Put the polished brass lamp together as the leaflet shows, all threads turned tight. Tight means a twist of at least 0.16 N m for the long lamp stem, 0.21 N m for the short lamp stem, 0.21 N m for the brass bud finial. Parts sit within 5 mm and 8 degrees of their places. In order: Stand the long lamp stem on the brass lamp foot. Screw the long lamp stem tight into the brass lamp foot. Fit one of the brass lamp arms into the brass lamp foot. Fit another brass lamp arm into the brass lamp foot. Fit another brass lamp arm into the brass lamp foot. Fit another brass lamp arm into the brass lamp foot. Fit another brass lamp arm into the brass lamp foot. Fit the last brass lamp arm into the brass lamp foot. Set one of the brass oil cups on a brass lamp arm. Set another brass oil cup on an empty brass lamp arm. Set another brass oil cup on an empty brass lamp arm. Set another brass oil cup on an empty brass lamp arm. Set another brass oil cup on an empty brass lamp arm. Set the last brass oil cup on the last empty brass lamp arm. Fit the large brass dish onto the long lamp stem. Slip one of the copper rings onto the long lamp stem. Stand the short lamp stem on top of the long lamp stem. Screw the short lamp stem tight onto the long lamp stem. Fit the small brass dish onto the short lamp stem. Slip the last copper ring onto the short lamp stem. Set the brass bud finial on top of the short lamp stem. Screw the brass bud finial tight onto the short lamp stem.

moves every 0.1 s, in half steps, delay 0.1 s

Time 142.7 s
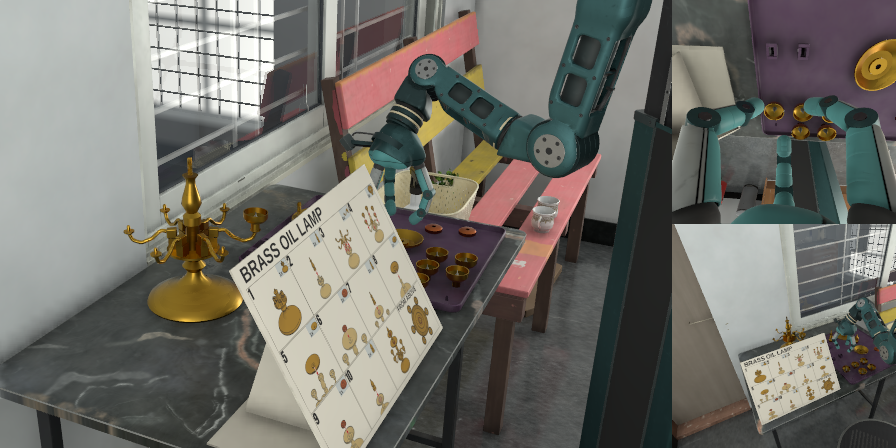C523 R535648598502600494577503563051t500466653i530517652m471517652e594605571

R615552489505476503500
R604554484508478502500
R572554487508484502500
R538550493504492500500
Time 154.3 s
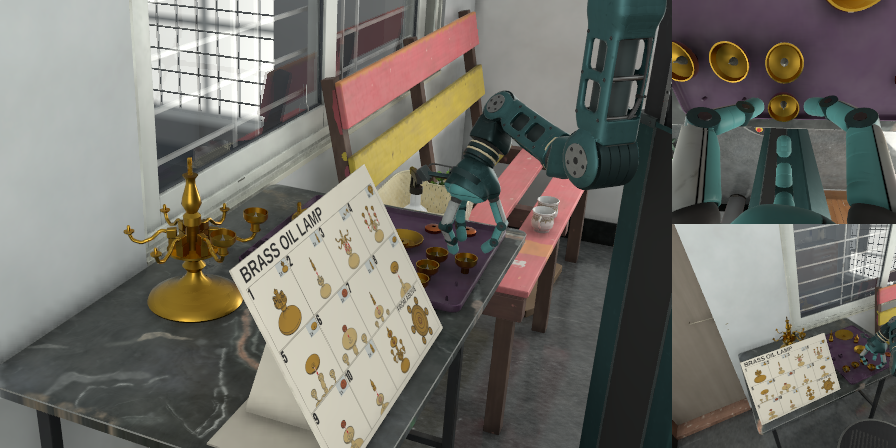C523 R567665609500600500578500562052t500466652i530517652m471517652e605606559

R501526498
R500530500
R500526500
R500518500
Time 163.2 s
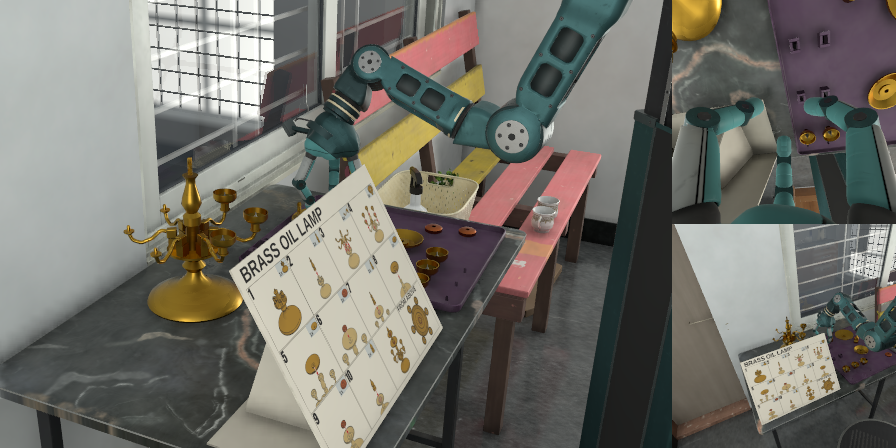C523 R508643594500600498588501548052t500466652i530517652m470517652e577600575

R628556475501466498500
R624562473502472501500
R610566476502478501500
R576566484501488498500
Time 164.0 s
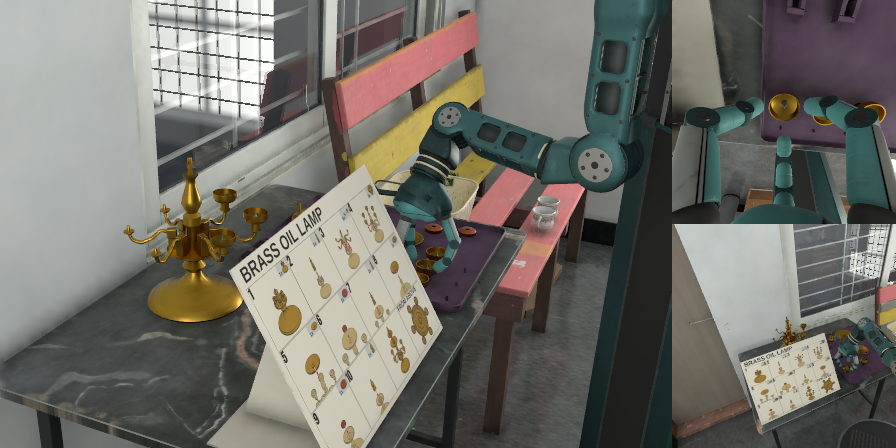C523 R542665587500600500571500570052t500466652i530517652m470517652e607606559

hold
R502508501
R502518501
R500526500
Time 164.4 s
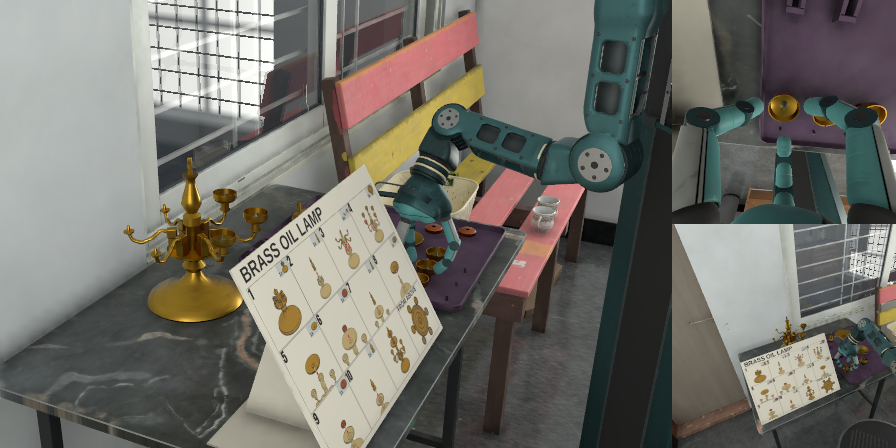C523 R543666587500600500572500570052t500466652i530517652m470517652e607606559

R500530500
R500526500
R500518500
R500510500
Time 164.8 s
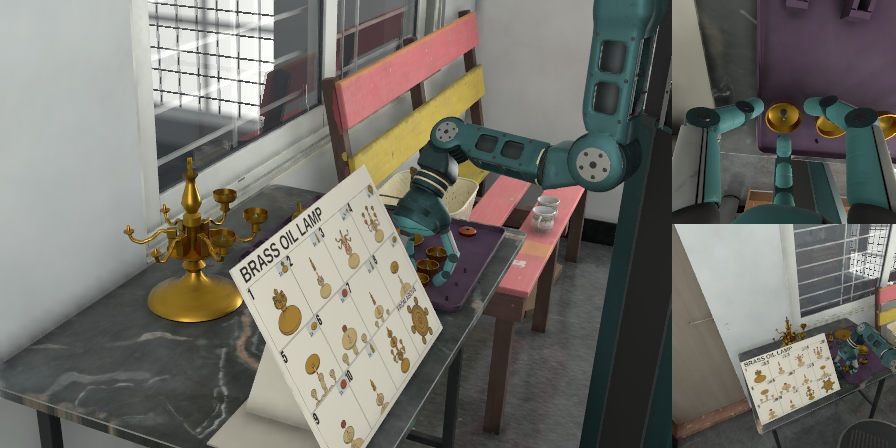C523 R543671587500600500572500570052t500466652i530517652m470517652e607606559

hold
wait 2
Rt500505500i495497500m504498500
Rt500511500i491495500m509495500
Rt500512500i490494500m510494500
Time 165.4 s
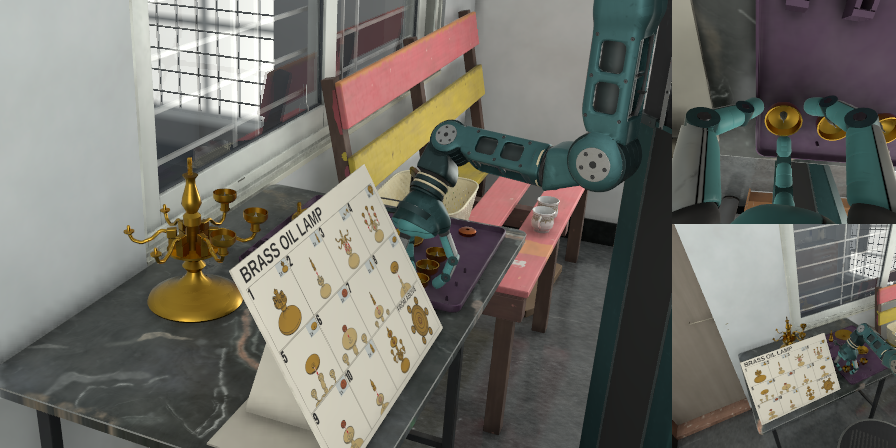C523 R543672587500600500572500570050t500467652i529517652m471517652e607606559

Rt500501500i498499500m501499500
Rt500503498i495497498m504498498
Rt500506496i491495495m508495495
Rt500508496i490494495m510494495
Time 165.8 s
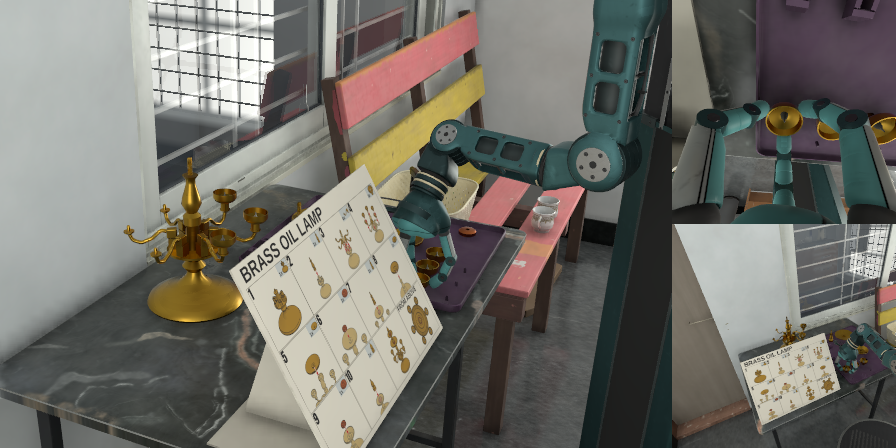C523 R543672587500600500572500570039t500473653i523514653m476514652e607606559

Rm509495496
Rt500507498
hold
hold
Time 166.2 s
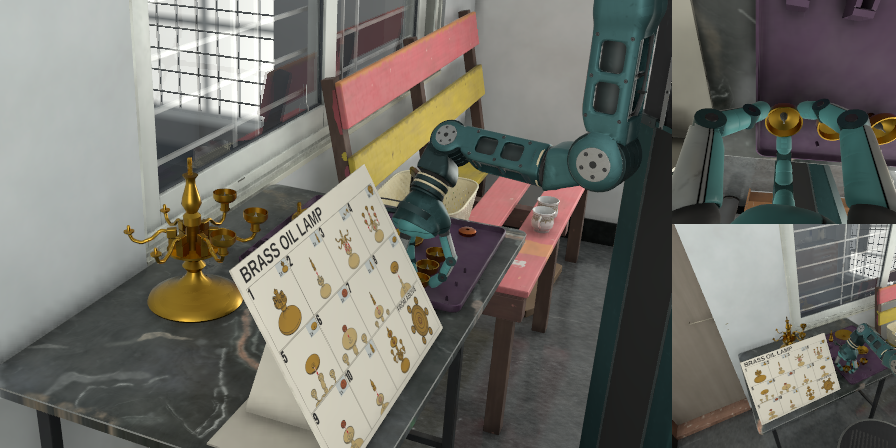C523 R543672587500600500572500570036t500474652i522513652m477513651e607606559

R500482500
R495460502
R470440508499500497500
R438426515496502494500
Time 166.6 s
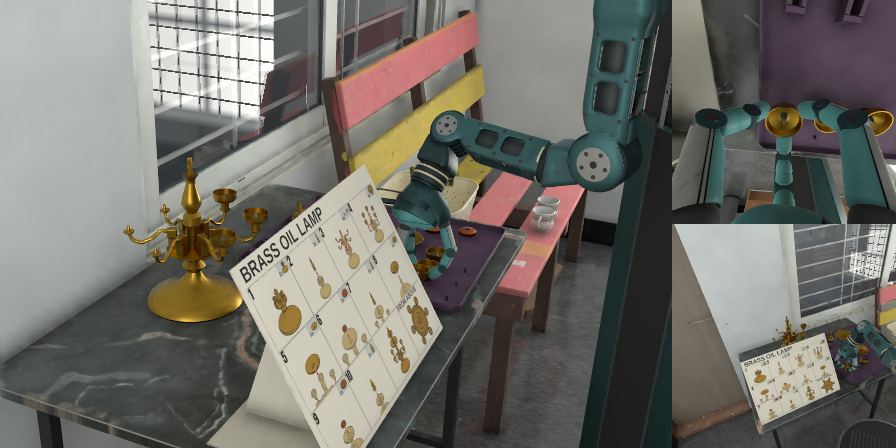C523 R542667587500600500572500570036t500474652i522513652m477514651e607606559

R413418522496504494500
R402418521498504495500
R399418513500504496500
R397418503501506498500
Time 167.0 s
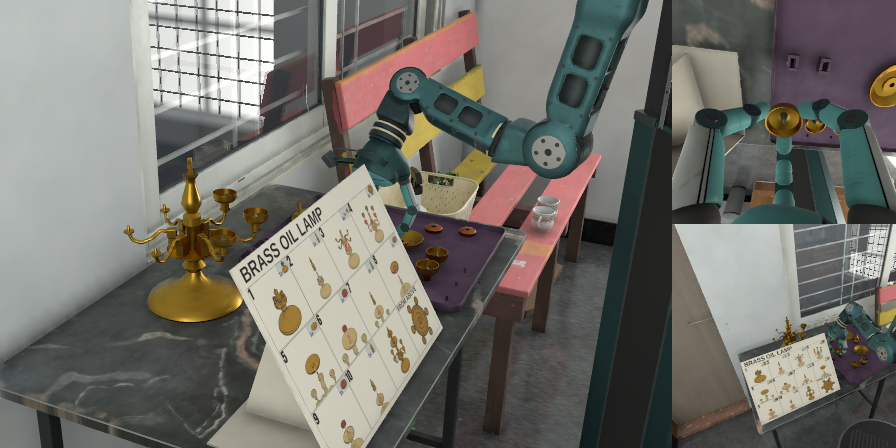C523 R523649591505600498573498568036t500474652i522513652m477513651e592604569

R397418490502508501500
R396422481504510502500
R396426468504512502500
R397430455502512501500m508494497
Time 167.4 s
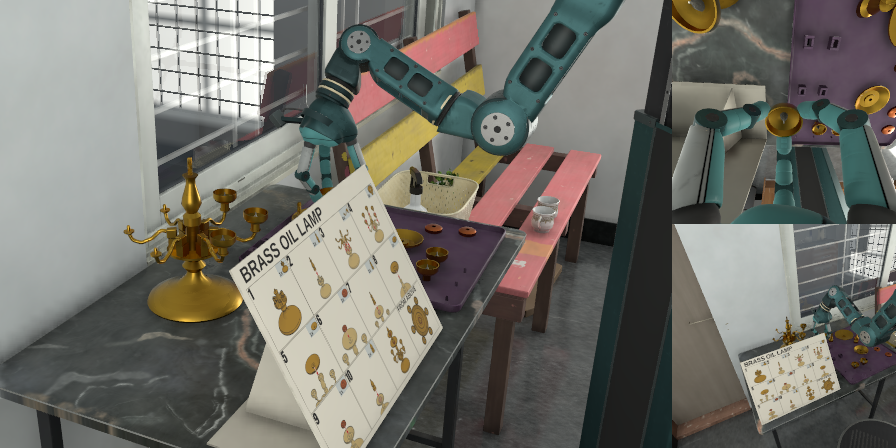C523 R501632589505600500578496563036t500474652i522513652m477513651e571598576

R403438438503512499500i492494496m508494497
R410444423503514499500i492494496m508494497
R417450411502514501500i492494497m508494497
R423456403503514503500i492494497m508494497
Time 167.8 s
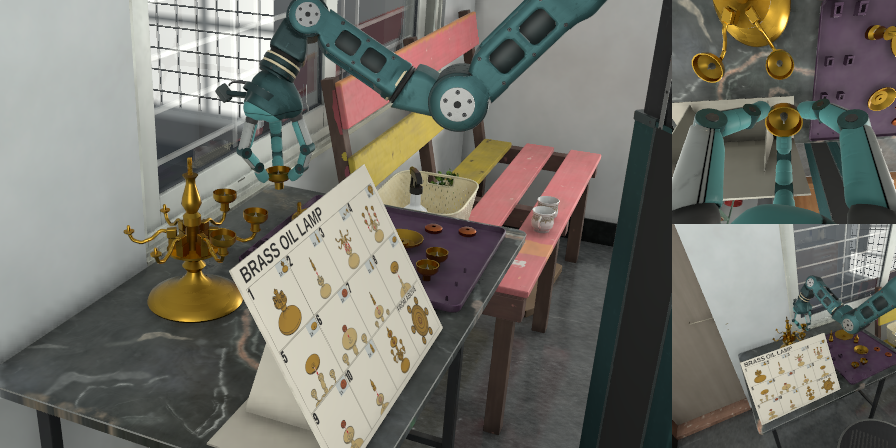C523 R480619574506600501583494555036t500474652i522513652m477514651e553587573

R434460395503514503500i492494497m508493497
R442464387502514505500i492494497m508493497
R452470383504514506500i492494496m508493496
R461480388504516506500i492494496m508493496
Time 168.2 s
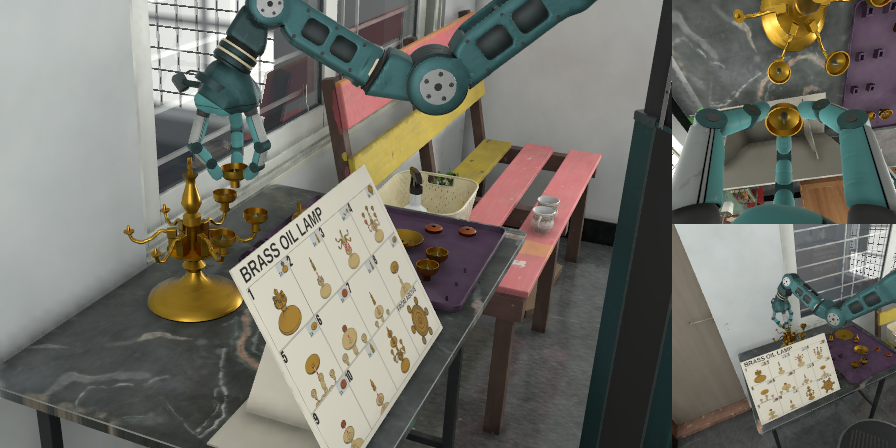C523 R466611551505600503589495546036t500474652i522513652m477514652e541578561

R472502417503512508500i492494496m508493496
R485520451502508505500i492494497m508493497
R496520480i492494497m508493497
Ri492494497m507493497
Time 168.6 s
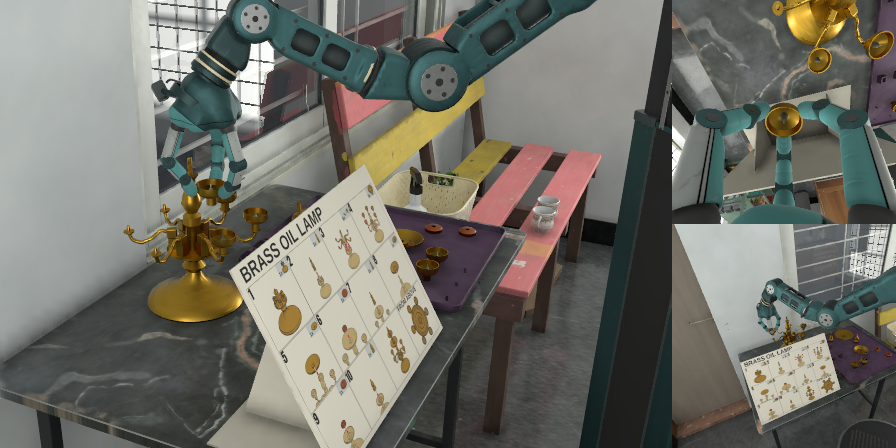C523 R461612535502600505592496538036t500474652i522513652m477514652e538573551

R501500503499500502500i492494496m508493496
Ri492494496m508493496
Ri492494496m508493496
Ri492494497m507493497 B501500499
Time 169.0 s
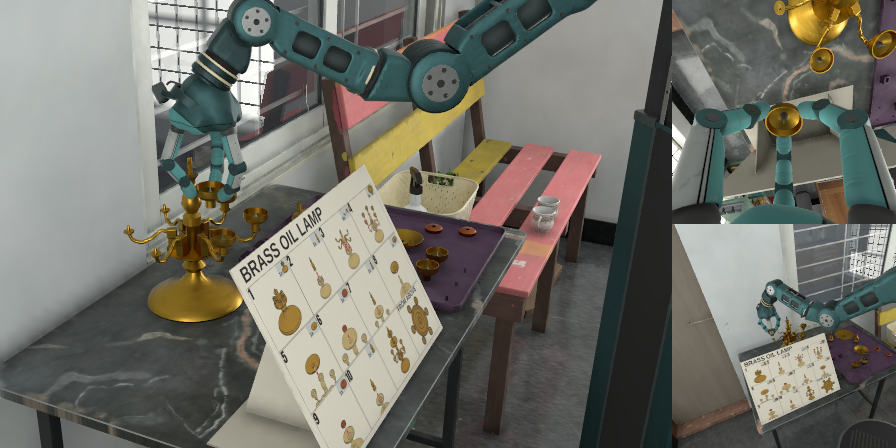C523 R461612535501600504592497538036t500474652i522513652m477513651e539574550

Ri492494497m507493497 B509500491
Ri492494497m507493497 B524500479
R494504504i492494496m507493496 B539499473
Ri492494496m507493496 B546500473
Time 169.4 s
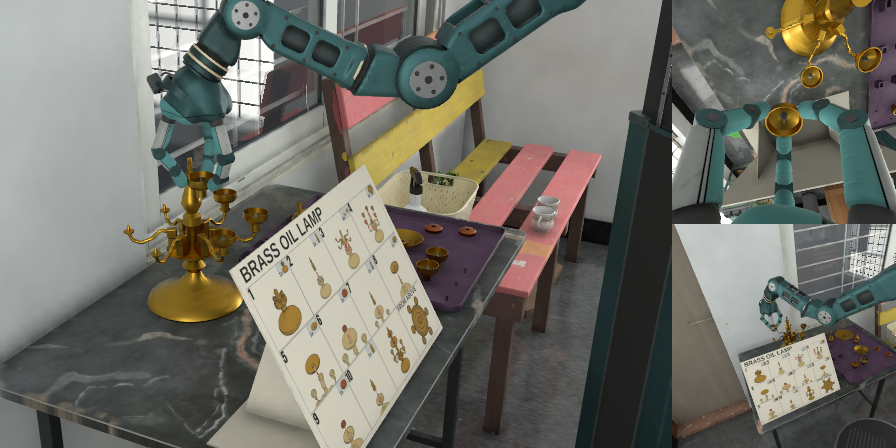C523 R454611544500600504595498532036t500474652i522513652m477514652e533574553

Ri492494496m507493496 B543500474
Ri492494497m507493497 B532501481
R508492500i492494497m507493497 B515501494
R516488501i492494497m507492497
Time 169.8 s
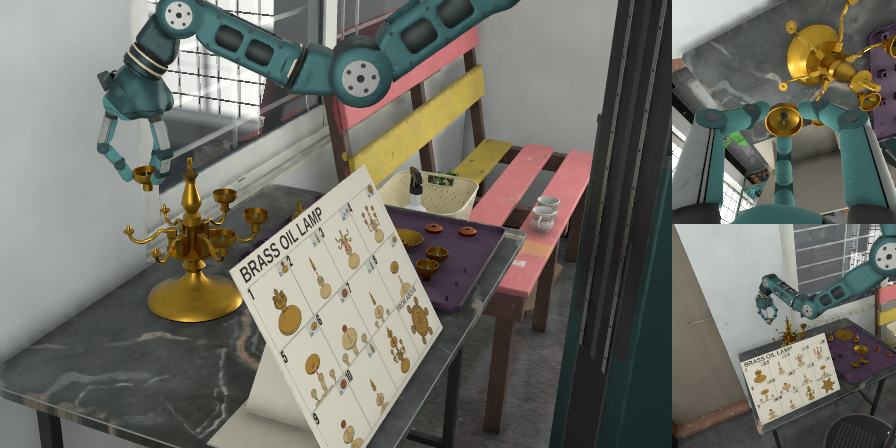C523 R433614554503600504597496524036t500474652i522513652m477514651e515574558

Ri492494496m507492497
Ri492494496m507492497
Ri492494496m507492497
Rt500508497i493494497m507492497
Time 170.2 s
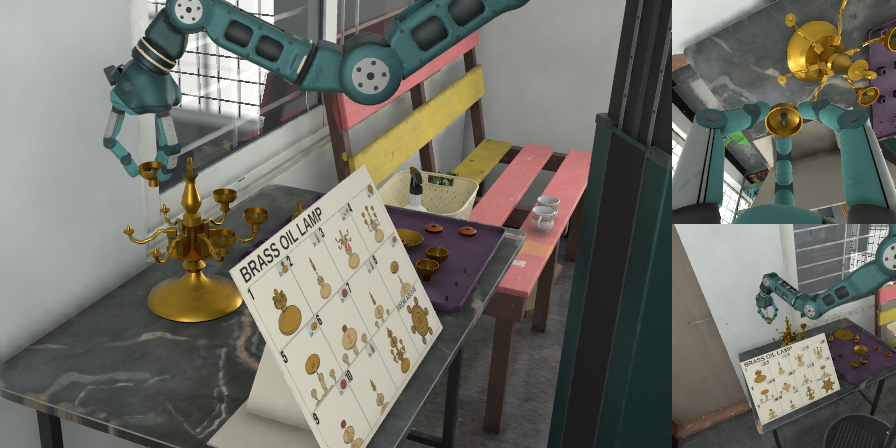C523 R437612553501600504597498525036t500474652i522513652m476514651e515574557

Ri493494497m507492497
Ri493494497m507492497
Ri493494497m507492497
Ri493494497m507492497
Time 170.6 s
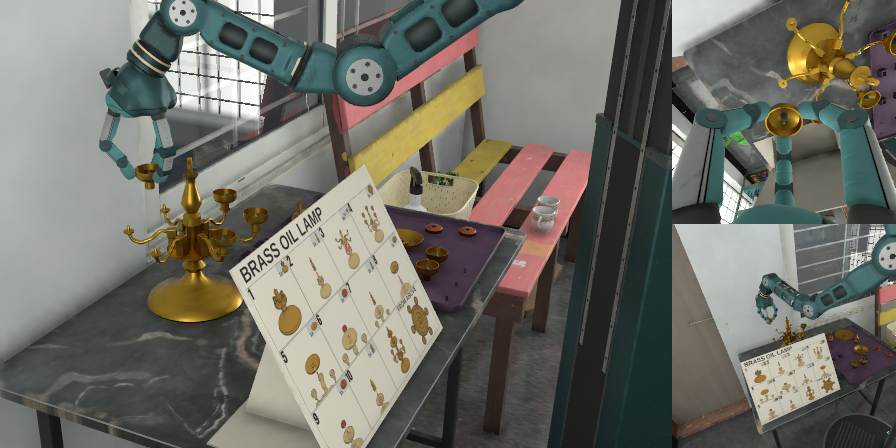C523 R435613554502600504597497525036t500474652i522513652m476514652e515574557

R498504499i493494497m507492497 B500500500
R498520499i493494497m507492497
R500540500i493494497m507492497
R504562499i493494497m507492497
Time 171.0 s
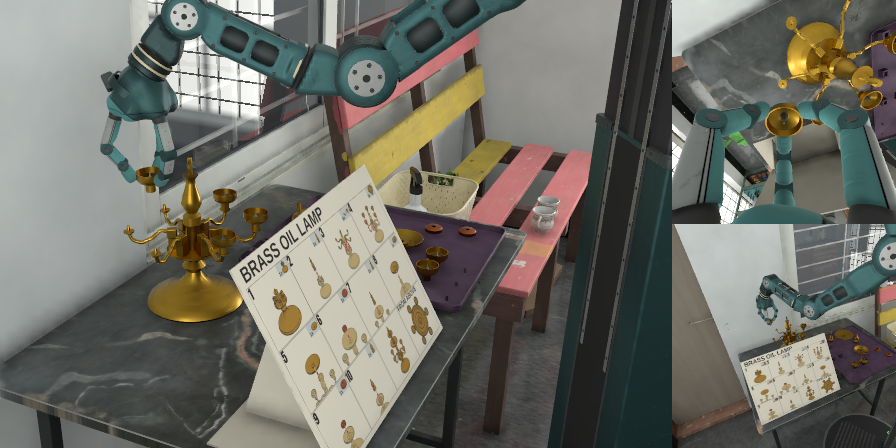C523 R435615554502600504597497525036t500474652i522513652m476514652e515574557

R504574499i493494497m507492497
R502570499i493494496m507492496
R500556500i493494497m507492496
R500530500i493494497m507492496
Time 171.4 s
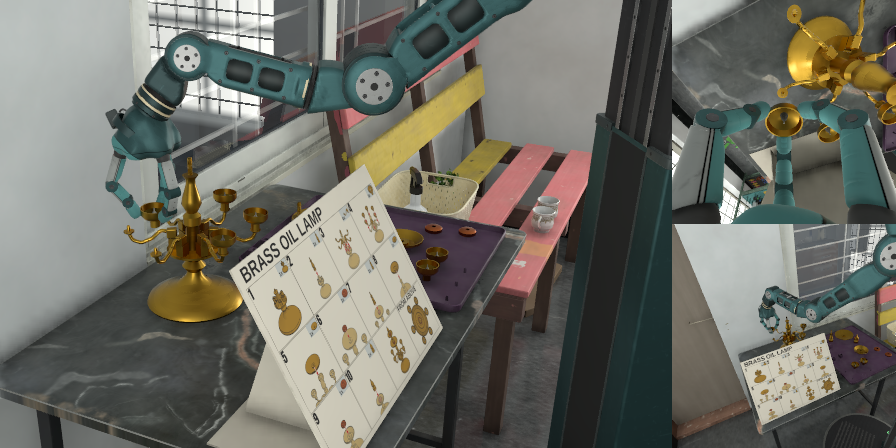C523 R436630553502600504597497525036t500474652i522513651m477514652e518577557

R500510500i493494497m507492497
Ri493494497m507492497
Ri493494497m507492497
Ri493494497m507492497
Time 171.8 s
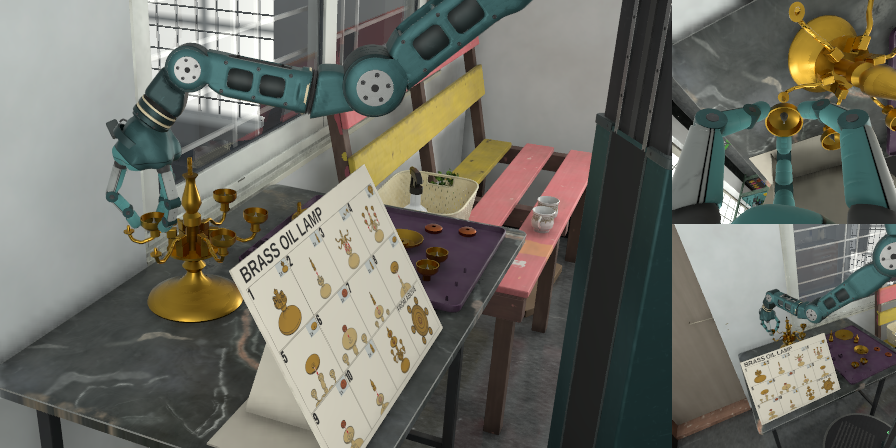C523 R436632553502600504597497525036t500474652i522513652m476514651e518578557

R499508502i493494497m507492497
R497514503i493494497m507492496
R497518503i493494497m507492496
R498516501i493494497m507492496
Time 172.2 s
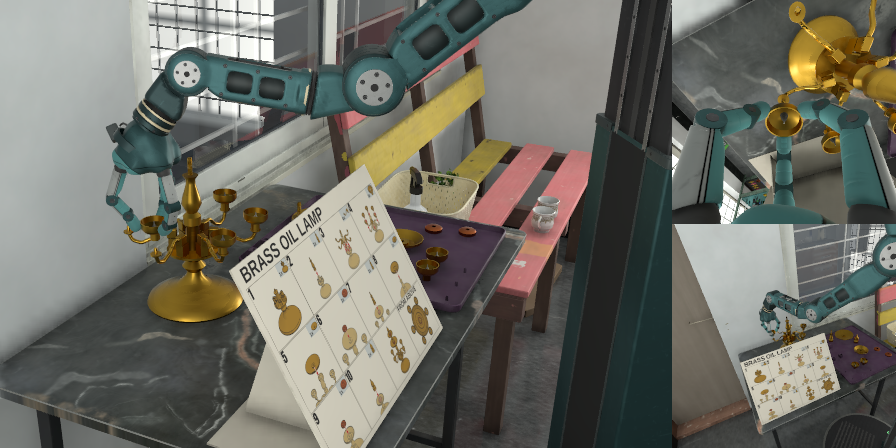C523 R436635554502600504597497525036t500474652i523513652m477514651e518578557

R500514500i493494497m507492497
R500510500i493494497m507492497
R500510500i493494497m507492497
R500510500i493494497m507492497
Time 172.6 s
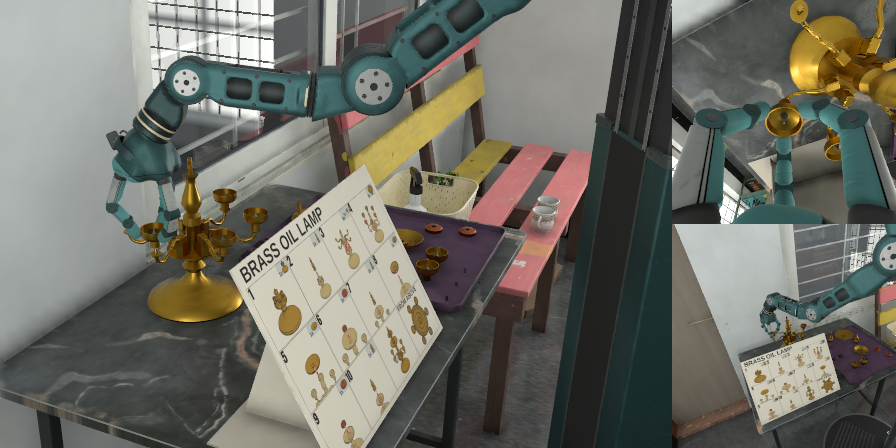C523 R435638554502600504597497525036t500474652i522513652m476514651e518577557

R500506500i493494497m507492497
Ri493494497m507492497
Ri493494497m507492496
Ri493494497m507492496
Ri493494497m507491496
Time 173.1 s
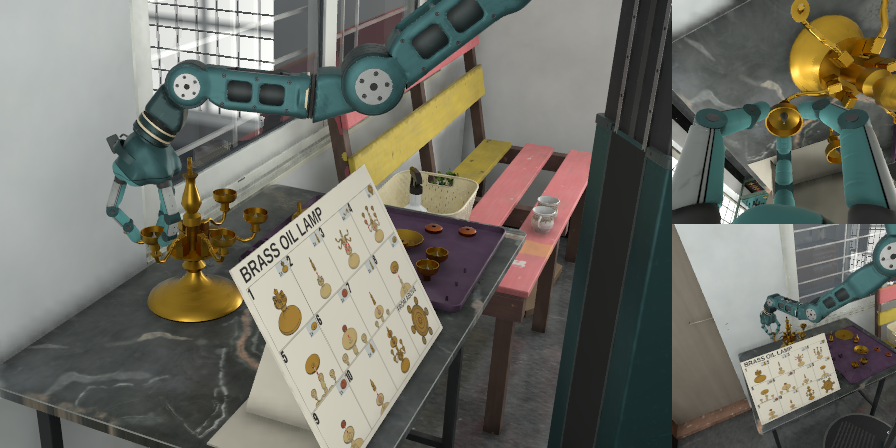C523 R435639554502600504597497525036t500474652i522513652m476514651e518577557

R501504502i493494497m507492497
R501508502i493494497m507492497
R499508502i493494497m507492497
R500506500i493494497m507491497
